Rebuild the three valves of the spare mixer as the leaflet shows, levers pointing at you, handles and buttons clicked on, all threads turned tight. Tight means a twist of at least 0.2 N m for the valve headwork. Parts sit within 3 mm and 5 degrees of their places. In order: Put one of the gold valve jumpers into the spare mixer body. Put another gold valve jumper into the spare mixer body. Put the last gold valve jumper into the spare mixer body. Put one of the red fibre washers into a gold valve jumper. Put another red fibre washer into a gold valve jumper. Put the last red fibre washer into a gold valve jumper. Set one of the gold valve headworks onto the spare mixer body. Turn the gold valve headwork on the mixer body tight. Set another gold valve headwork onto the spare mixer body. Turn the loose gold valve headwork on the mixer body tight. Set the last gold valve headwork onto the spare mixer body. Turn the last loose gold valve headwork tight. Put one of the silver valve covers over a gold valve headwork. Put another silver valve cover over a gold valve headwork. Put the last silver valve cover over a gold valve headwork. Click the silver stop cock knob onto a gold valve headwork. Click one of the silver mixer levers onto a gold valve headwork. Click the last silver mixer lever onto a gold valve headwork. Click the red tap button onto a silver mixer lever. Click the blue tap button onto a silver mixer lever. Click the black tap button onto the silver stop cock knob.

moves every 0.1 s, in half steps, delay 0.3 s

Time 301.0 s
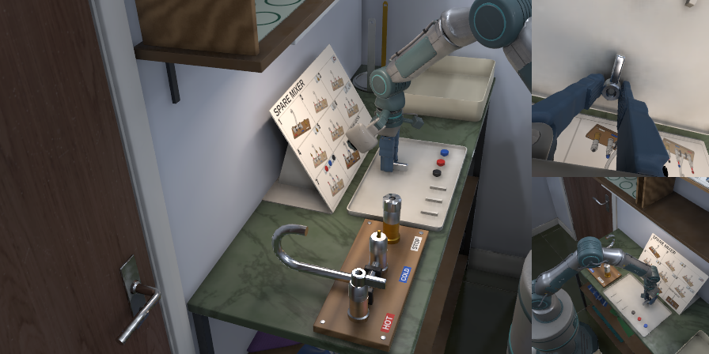C533 R566726600500600500459500409027e609604538

R476448405
R474448395
R473450393
R474452391
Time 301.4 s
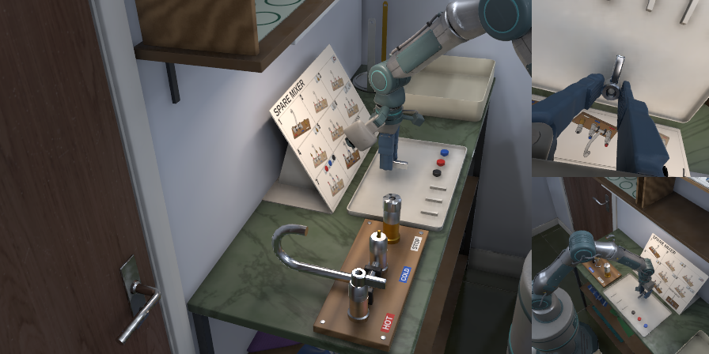C533 R563718588500600501459501409027e610597530

R476452392
R475450394
R475450394
R473450393
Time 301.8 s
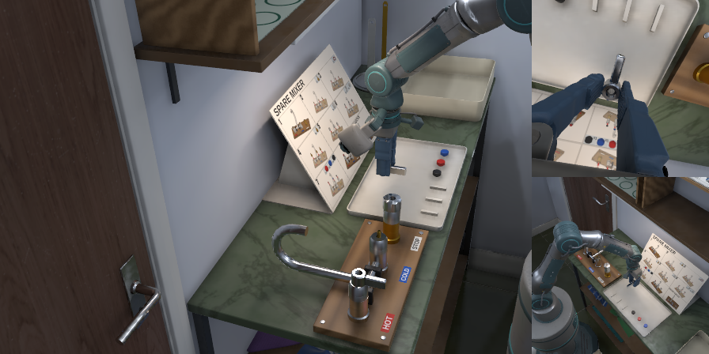C533 R558708567500600501459501409027e612588515

R474452391
R473450393
R473450393
R475450394
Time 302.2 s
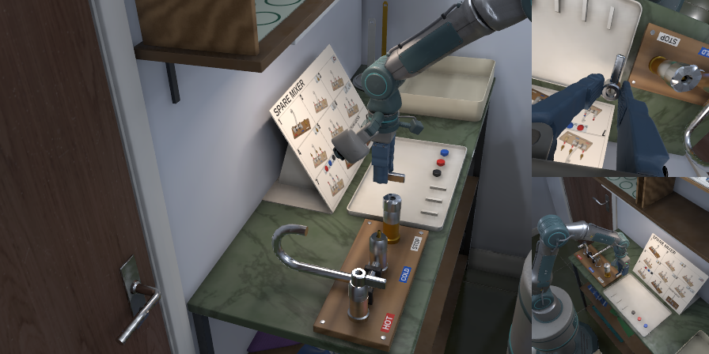C533 R552699545500600501459501409027e616582502

R476452392
R474460391
R474472395
R479504416
